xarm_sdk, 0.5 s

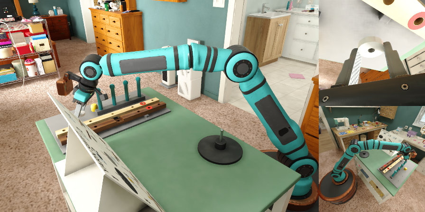R 714 -742 64, 24 -36 -90, 83 56 0, 37. Camera 1105 103 555, -63 -60 -48, -68 73 -3
arm.set_servo_cartesian([714.2, -741.9, 63.6, -179.7, 25.5, 124.5])
arm.set_gripper_position(286)

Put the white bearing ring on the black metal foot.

arm.set_servo_cartesian([663.1, -621.6, 97.2, -179.5, 25.7, 131.3])
arm.set_gripper_position(0)
